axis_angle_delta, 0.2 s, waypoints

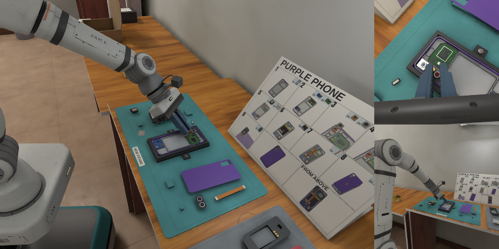R 591 85 34, 59 -29 -75, -46 -89 -2, 9. Base. Camera 529 -441 513, 9 75 -66, 100 -7 6

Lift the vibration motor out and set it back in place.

position: 0.1 0.0 1.7; rotation: 0.53 0.80 -0.27 0.1
